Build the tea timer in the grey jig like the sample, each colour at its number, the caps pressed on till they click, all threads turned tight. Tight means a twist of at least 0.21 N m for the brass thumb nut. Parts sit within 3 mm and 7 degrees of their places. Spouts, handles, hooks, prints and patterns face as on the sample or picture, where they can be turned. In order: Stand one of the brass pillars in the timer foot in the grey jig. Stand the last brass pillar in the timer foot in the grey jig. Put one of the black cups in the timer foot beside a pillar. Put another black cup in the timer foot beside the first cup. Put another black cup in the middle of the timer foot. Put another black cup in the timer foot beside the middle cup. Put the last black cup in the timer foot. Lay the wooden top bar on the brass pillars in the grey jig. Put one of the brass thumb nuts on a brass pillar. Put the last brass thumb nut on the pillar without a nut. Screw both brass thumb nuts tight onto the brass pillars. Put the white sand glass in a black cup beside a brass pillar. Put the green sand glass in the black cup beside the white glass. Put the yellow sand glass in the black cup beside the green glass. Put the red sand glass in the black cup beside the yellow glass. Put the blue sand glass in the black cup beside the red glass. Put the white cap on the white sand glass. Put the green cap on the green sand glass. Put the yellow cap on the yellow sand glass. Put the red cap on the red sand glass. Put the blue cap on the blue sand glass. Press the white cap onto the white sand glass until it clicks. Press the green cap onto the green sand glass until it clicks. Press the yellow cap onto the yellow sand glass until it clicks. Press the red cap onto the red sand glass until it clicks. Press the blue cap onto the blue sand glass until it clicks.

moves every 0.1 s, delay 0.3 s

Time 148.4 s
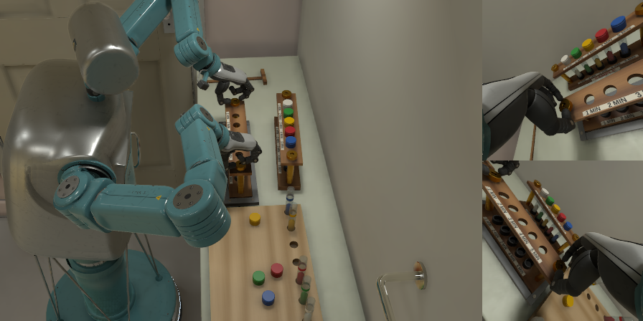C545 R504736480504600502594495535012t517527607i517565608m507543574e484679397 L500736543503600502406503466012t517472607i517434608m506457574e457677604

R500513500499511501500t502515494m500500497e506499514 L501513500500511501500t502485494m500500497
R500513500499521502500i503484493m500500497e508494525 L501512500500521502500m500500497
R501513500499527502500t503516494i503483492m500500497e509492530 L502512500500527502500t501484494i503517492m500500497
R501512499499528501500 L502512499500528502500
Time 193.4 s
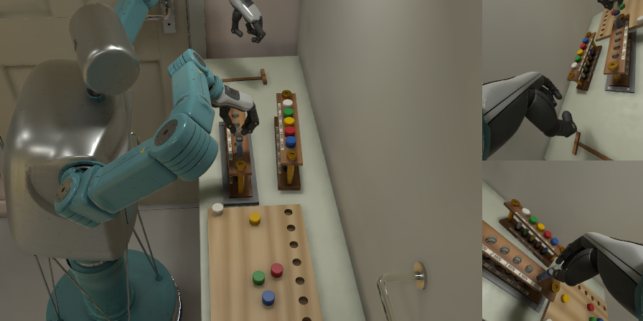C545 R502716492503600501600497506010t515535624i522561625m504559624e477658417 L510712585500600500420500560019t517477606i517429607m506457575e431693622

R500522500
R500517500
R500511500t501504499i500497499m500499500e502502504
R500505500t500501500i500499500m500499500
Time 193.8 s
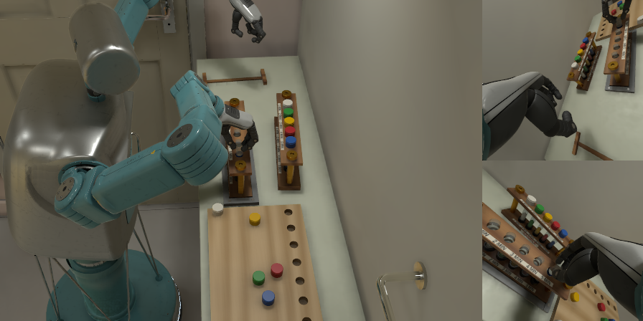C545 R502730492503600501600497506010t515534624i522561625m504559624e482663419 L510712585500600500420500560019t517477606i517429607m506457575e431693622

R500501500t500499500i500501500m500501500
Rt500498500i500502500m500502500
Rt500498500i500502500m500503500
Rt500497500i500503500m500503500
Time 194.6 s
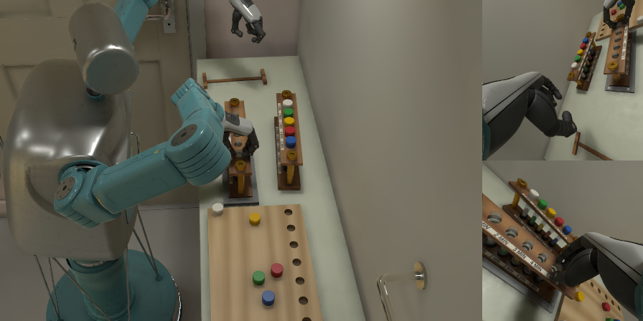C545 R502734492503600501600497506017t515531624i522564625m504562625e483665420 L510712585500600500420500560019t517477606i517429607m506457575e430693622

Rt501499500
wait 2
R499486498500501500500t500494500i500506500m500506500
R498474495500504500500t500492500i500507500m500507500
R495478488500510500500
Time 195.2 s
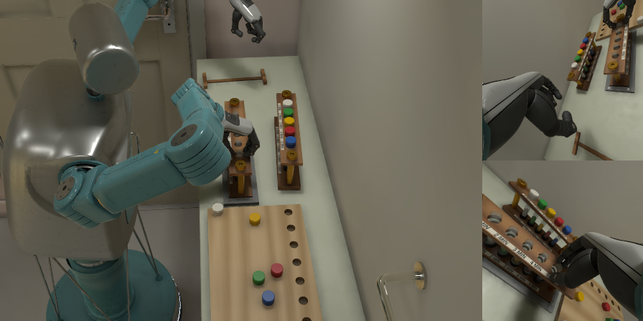C545 R502734492503600501600497506022t515529624i521565625m504565625e483665420 L510712585500600500420500560019t517477606i517429607m506457575e430693622

R491491481500515501500i500503500m500503500
R490498477500518501500
R490499476500519501500e491491497
R489500476500519501500
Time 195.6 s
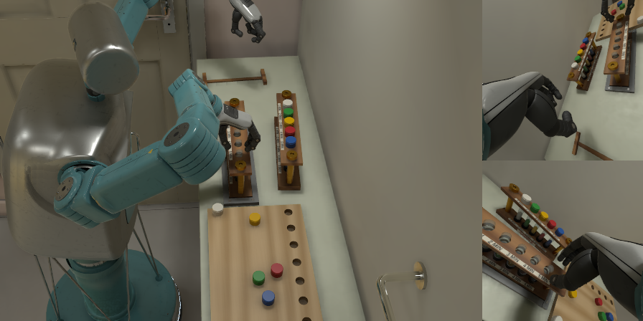C545 R501727490503600501600497499035t515522624i521572625m504572625e480661418 L510712585500600500420500560019t517477606i517429607m506457575e430693622

R489501476499519501500
R490505476499518501500
R490510477500518501500
R490517477500519501500
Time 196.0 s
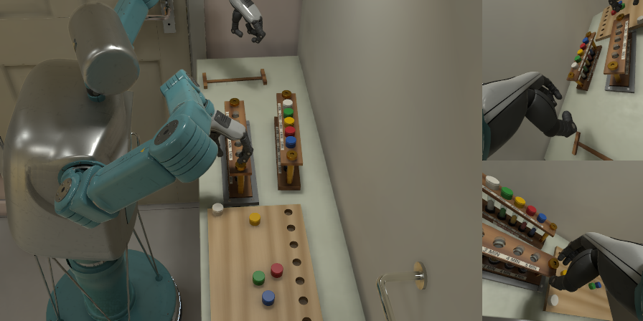C545 R496726480502600501596498472037t515521624i521573625m504573625e477658416 L510712585500600500420500560019t517477606i517429607m506457575e431693622

R490524477499518501500
R491533480499515501500
R493538485500512500500e512511510
R496537491500507500500e512512512
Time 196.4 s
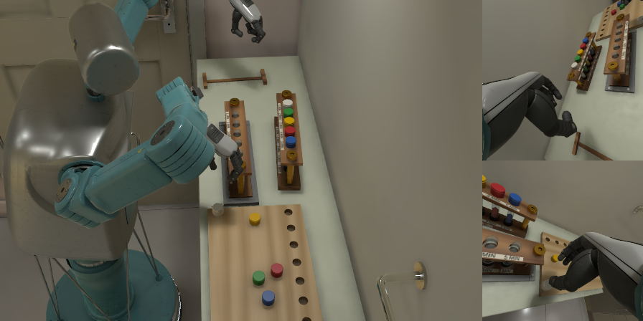C545 R492730470501600501585499447037t515521624i521573625m504573625e476658415 L510712585500600500420500560019t517477606i517429607m506457575e431693622

R498530496500503500500
R500517499
R500505500
hold
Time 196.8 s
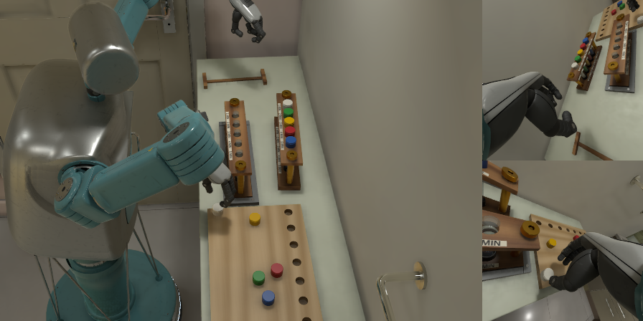C545 R489745463501600500574500433037t515521624i521573625m504573625e481662419 L510712585500600500420500560019t517477606i517429607m506457575e431693622

hold
hold
R501507501
R501513501500500501500t500502500i500498500m500497500
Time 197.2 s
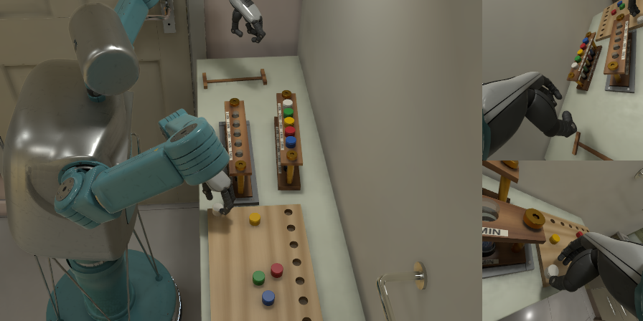C545 R489749463501600500574500433037t515521624i521573625m504573625e483664420 L510712585500600500420500560019t517477606i517429607m506457575e431693622

R501515500t500508500i500492500m500495500
R500513500t500511500i500490500m500495500
R499508500t500504500i500495500m500494500
Ri500498500m500494500
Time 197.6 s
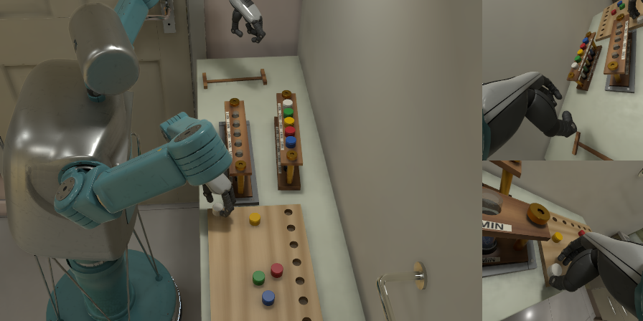C545 R489753463500600500574500433035t515521624i521572625m504571625e484666421 L510712585500600500420500560019t517477606i517429607m506457575e431693622

Rt500501500i500497500m500499500
Rt501508498i500494498m500500499
Rt501513497i500493498m500499499
R500498500t501511497m500498499
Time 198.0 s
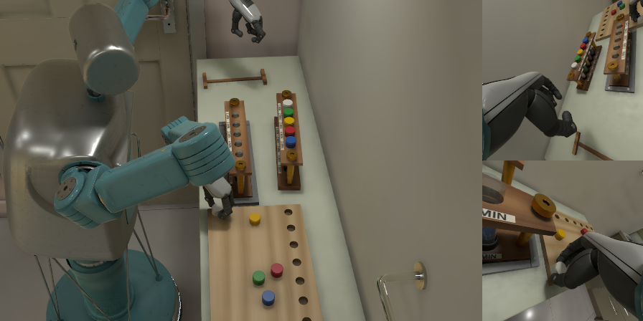C545 R489756463500600500574500433024t515526624i521565626m504565626e485668423 L510712585500600500420500560019t517477606i517429607m506457575e431693622

R501485500t501511498i499492498m500497499
R501470502m500496499
R501458505500498500500
R501452510500496500500t501511497
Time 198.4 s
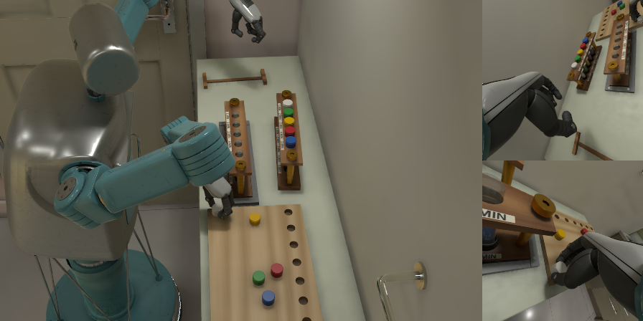C545 R489755463499600500574500433021t515529624i521564625m504566625e485668423 L510712585500600500420500560019t517477606i517429607m506457575e431693622

R503454520500493500500t501512497
R505460530500490500500t501514496i500491497e487483510
R507471540499487500500t501515496i500489497m501496498
R508482547500484500500
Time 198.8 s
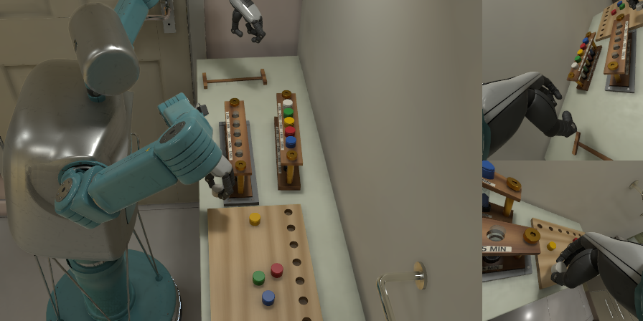C545 R490737466500600500577500436021t515529624i521564625m504565625e479660417 L510712585500600500420500560019t517477606i517429607m506457575e431693622

R508490551500483500500
R509494552501482500500i499490497
R508498553501482500500
R508500553501482500500e502507533
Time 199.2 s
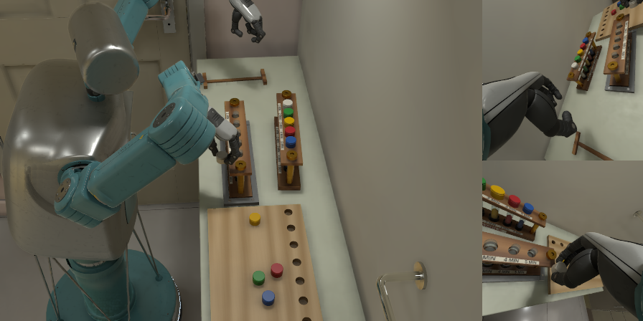C545 R493726484500600500588500452020t515529624i522563625m504566625e476656425 L510712585500600500420500560019t517477606i517429607m506457575e430693622

R509501553501482500500e506514532
R509500553501482499500e514528532
R509501552501482499500e514531530
R509503549501483500500t503515496
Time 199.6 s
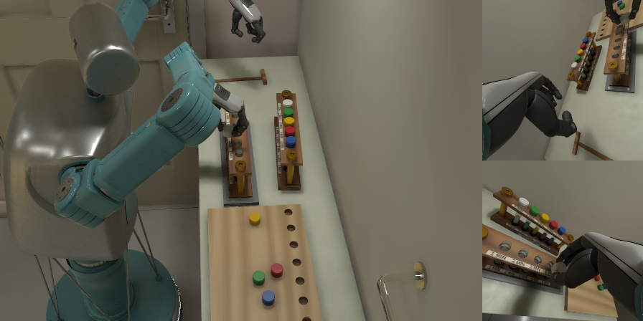C545 R496725506499600499597501477020t514529624i521563625m505566625e478659440 L510712585500600500420500560019t517477606i517429607m506457575e431693622

R506509537501487500500
R503514522501492499500e504516513
R502511509
hold
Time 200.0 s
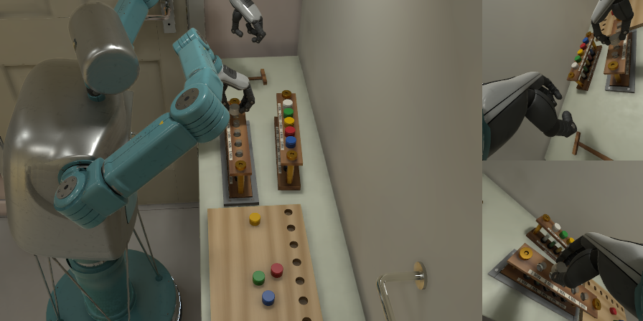C545 R500725527499600499600501501020t515529624i521563625m505566625e482669453 L510712585500600500420500560019t517477606i517429607m506457575e430692622

R500501500
hold
hold
hold
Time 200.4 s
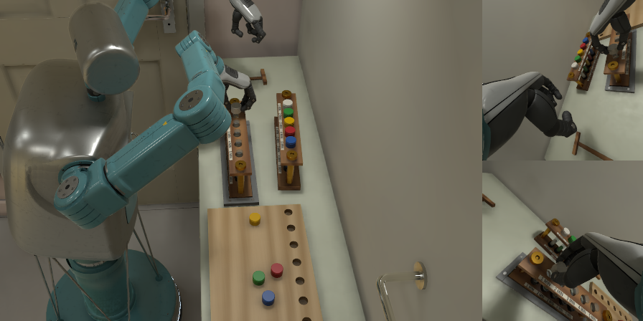C545 R501729531500600500600500506020t515529624i521563625m505565625e483673456 L510712585500600500420500560019t517477606i517429607m506457575e431693622

R499503501
R499507502e504510503
R499511502e506514503
R500512501t502511497i499493498m500497499e506513501
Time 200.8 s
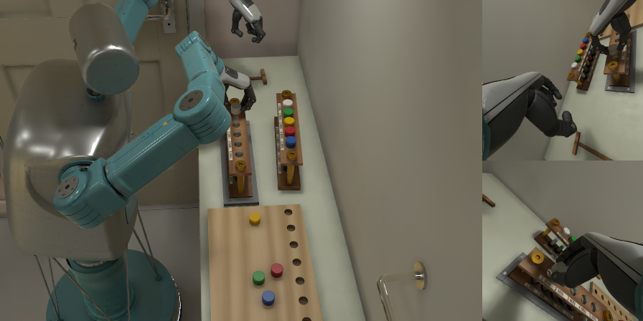C545 R501729531500600500600500506020t515529624i521563625m505565625e483673456 L510712585500600500420500560019t517477606i517429607m506457575e430693622

R499507500t501504499i500497499m500499500e503507501
Rt500499500i500501500m500501500
R500501500t500499500i500501500
Rt500498500i500502500m500502500
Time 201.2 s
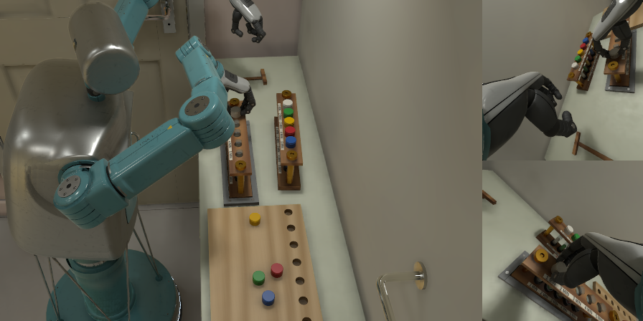C545 R501733531500600500600500506021t515529624i521564625m504565625e485678457 L510712585500600500420500560019t517477606i517429607m506457575e430693622

Rt500498500i500502500m500503500
Rt500495500i500506500m500505500
hold
Rt500497500m500502500
hold
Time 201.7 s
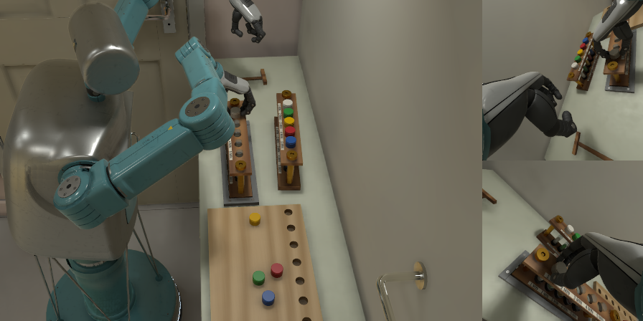C545 R500733531500600500600500506026t515526624i521566626m504568625e485679457 L510712585500600500420500560019t517477606i517429607m506457575e430693622

hold
hold
R501485496t500498500i500501500m500501500
R501473490500501500500
R503476472500503500500
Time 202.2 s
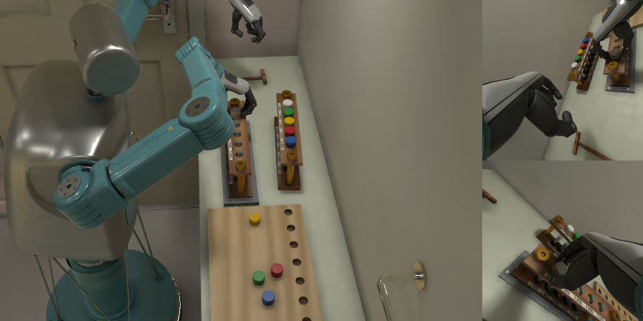C545 R500734531500600500600500506034t515522624i521572626m504571625e486679457 L510712585500600500420500560019t517477606i517429607m506457575e431693622

R505488455500506500500
R507495446500507500500e508491452
R507497445500507500500
R506497445499507501500
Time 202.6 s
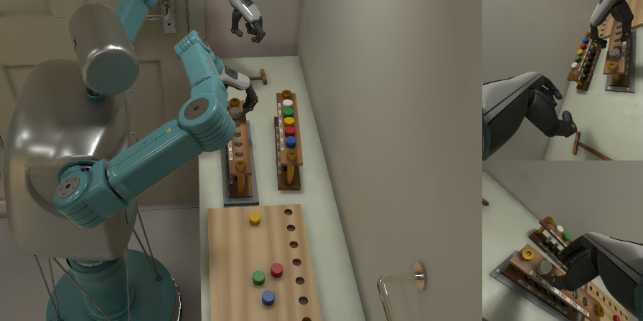C545 R501725523500600500600500503036t515521624i521572626m504572625e486675452 L510712585500600500420500560019t517477606i517429607m506457575e430693622

R506498445499507501500
R506500445499507500500
R506501446499506500500
R506503446499506500500e492505452
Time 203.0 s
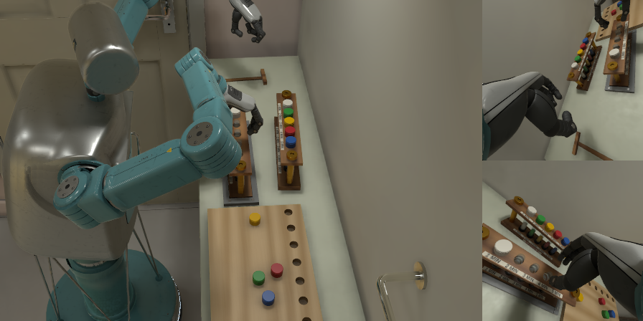C545 R504724500500600500600500493037t515521624i521572626m504572625e488673431 L510712585500600500420500560019t517477606i517429607m506457575e430693622

R507506446500507501500e488506451
R507509446500507501500
R506511447499507500500
R505514448499506500500
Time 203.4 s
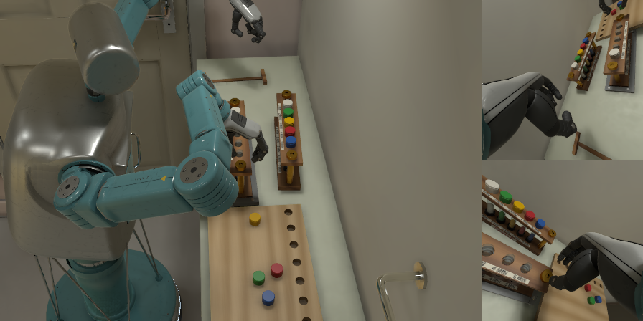C545 R506725477501600500599500483037t515521624i521572626m504572625e487675410 L510712585500600500420500560019t517477606i517429607m506457575e430693622

R506517448499506500500
R506518448500506500500e474520457
R506519449500507500500e472521460
R506519450500507500500e469522462
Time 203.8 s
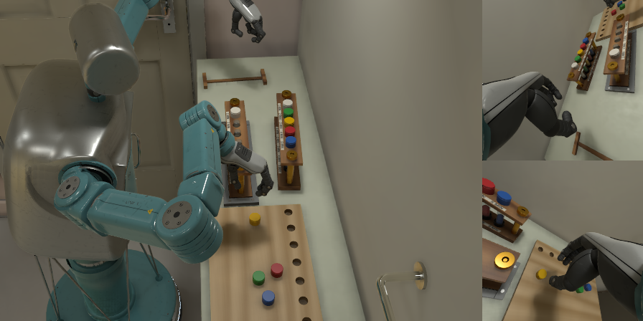C545 R508730454500600500597500474037t515521624i521572626m504572625e480681390 L510712585500600500420500560019t517477606i517429607m506457575e431693622

R506520449499506500500e467523466
R506520449499506500500e464522469
R505520452500506500500
R504520464500505500500
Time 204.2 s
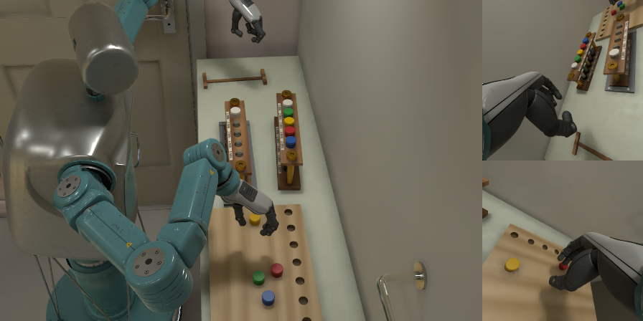C545 R511738432500600501594500465037t515521624i521572626m504572625e468690372 L510712585500600500420500560019t517477606i517429607m506457575e430692622

R503520477
R502513490
R500505497
hold
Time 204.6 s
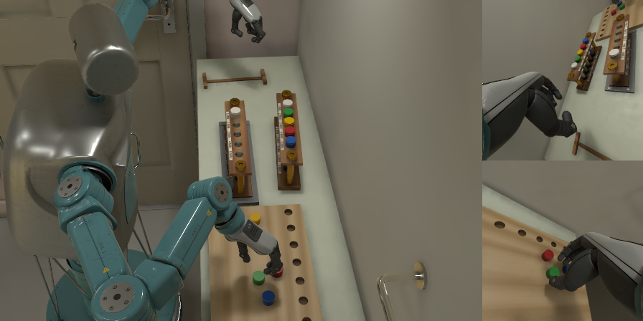C545 R512747415500600500591501458037t515521624i521572626m504572625e454699362 L510712584500600500420500560019t517477606i517429607m506457575e431693622

hold
hold
R501506501
R501512500500501499500t500503500i500496500m500498500
R501515500t500509500i500494500m500492500
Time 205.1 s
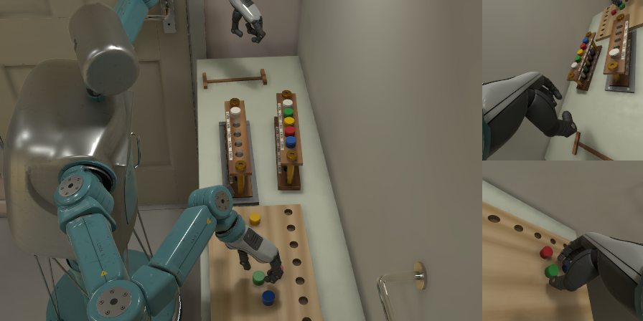C545 R512749413500600500591500458037t515521624i521572626m504572625e451701360 L510712585500600500420500560019t517477606i517429607m506457575e431693622

R500514500500500500500t500505500i500494500m500490500
R500509500t500505500i500494500m500495500
R500503500t500504500i500495500m500496500
Rt500503499i500497499m500500499
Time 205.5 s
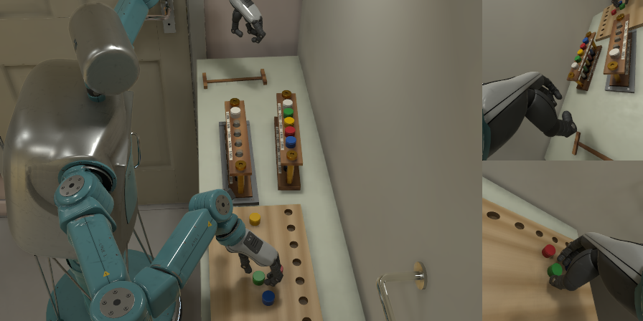C545 R513753413500600500590500457031t515523624i521569626m504570625e452702360 L510712585500600500420500560019t517477606i517429607m506457575e431693622

Rt501509498i499495498m500498499
Rt502515496i499492497m500496498
R500498501t502515496i499491497
R500487504t501515496i500490497m500494499
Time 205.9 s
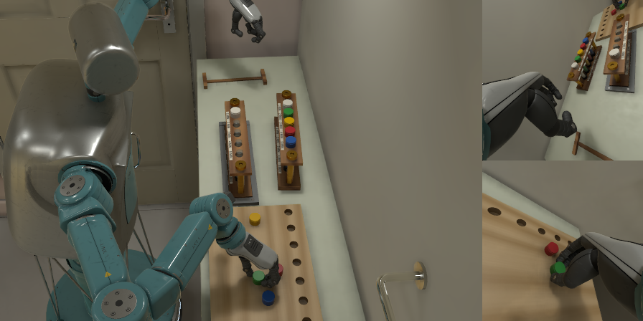C545 R513755413500600500591500458023t515527625i522565626m504564625e452703360 L510712585500600500420500560019t517477606i517429607m506457575e431693622

R499475510500499500500
R497471525500496500500
R495473539500495500500i499490497m500495498e528478518
R495475545500494500500e533475525
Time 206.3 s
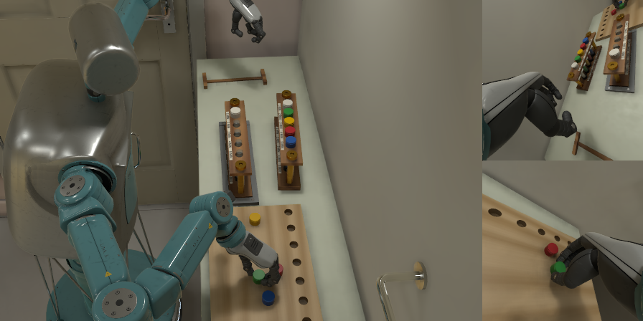C545 R513753414500600500591500458021t515529624i521565625m504564625e453702361 L510712585500600500420500560019t517477606i517429607m506457575e431693622

R495476545500494500500e531475529
R495476545500494500500
R495476546500494500500
R495476547500494500500
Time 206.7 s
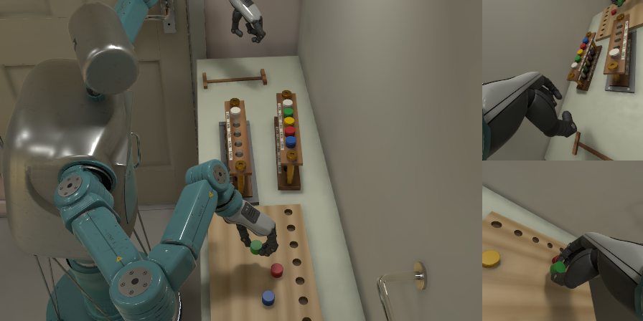C545 R511742428501600500593499464020t515528624i521564625m504563625e463694368 L510712585500600500420500560019t517477606i517429607m506457575e430692622

R495478547500494500500
R494480547500494500500e519477539
R494483548501493500500e516480540
R494486549501493500500e515484544
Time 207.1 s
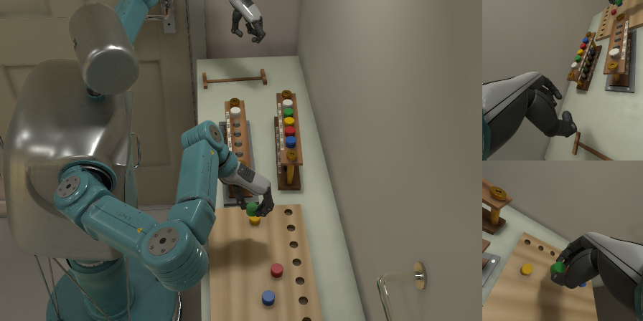C545 R509732447501600500596499472020t515528624i521564625m504563625e475684382 L510712585500600500420500560019t517477606i517429607m506457575e431693622

R494490550500493501500e514487545
R495492551500493500500e511488546
R494495551500493500500e508490546
R494499551501493500500
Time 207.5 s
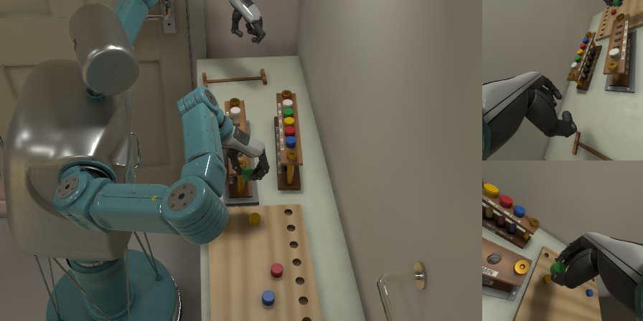C545 R507724468501600500598499481020t515528624i521564625m504563625e483676399 L510712585500600500420500560019t517477606i517429607m506457575e431693622

R494501551501493500500
R494502552501493500500
R494502552500493499500
R494503551500493499500
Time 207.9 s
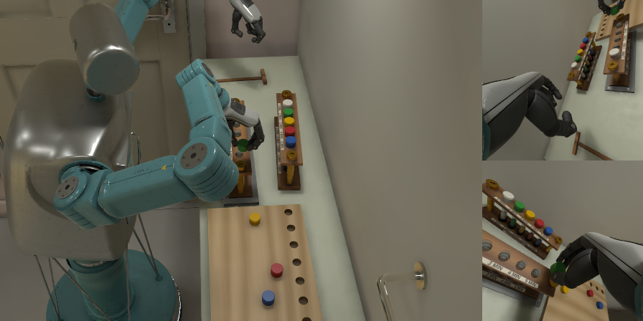C545 R505722489500600499600500491020t515528624i521564625m504563625e487672419 L510712585500600500420500560019t517477606i517429607m506457575e431693622

R494505548501494500500e495503542
R496513534501496500500e497505527
R498519517
R500514506501499500500
